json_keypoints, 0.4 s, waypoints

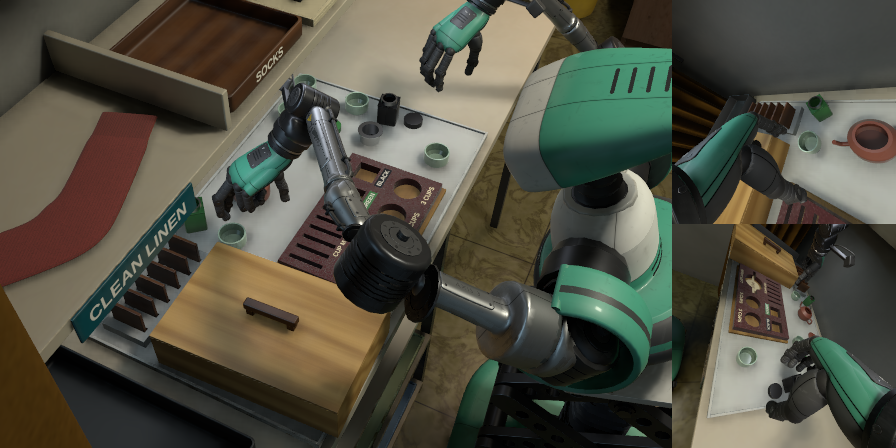R 411 -323 958, 1 -1 -100, 57 82 0, 62, tips 15 9 124, 21 85 126, 4 85 125, -12 86 122, -28 88 109. L 641 84 921, -1 1 -100, -77 -64 0, 88, tips 16 6 124, 23 -95 127, 6 -99 125, -10 -40 66, -22 -39 60. Base. Camera 202 840 1866, 24 -61 -76, -93 -36 0
{"right": {"points": [409.7, -321.5, 1077.9, 387.7, -356.1, 958.0, 434.3, -289.0, 957.9], "thumb": [15.0, 8.6, 124.1], "index": [21.0, 85.2, 125.6], "middle": [4.1, 85.4, 125.4], "ring": [-12.4, 85.8, 121.7], "little": [-27.5, 87.7, 109.2]}, "left": {"points": [642.5, 83.2, 1041.5, 600.1, 49.6, 921.6, 682.7, 118.7, 921.4], "thumb": [15.5, 5.5, 124.1], "index": [23.1, -95.5, 127.3], "middle": [6.4, -98.9, 125.5], "ring": [-10.2, -40.1, 66.1], "little": [-21.7, -39.2, 59.5]}, "base": [0.0, 0.0, 0.000]}

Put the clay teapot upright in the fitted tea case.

{"right": {"points": [409.8, -321.7, 1077.8, 387.7, -356.3, 957.8, 434.5, -288.9, 957.8], "thumb": [15.2, 8.7, 124.3], "index": [20.9, 85.4, 125.6], "middle": [4.1, 85.2, 125.3], "ring": [-12.4, 85.6, 121.7], "little": [-27.6, 87.6, 109.5]}, "left": {"points": [695.9, -7.2, 1019.9, 645.8, -24.7, 899.4, 748.1, 11.3, 900.4], "thumb": [14.5, 5.6, 124.1], "index": [24.1, -98.4, 125.3], "middle": [6.4, -99.7, 125.5], "ring": [-10.3, -40.2, 66.1], "little": [-21.5, -39.2, 59.3]}, "base": [0.1, 0.0, 0.000]}
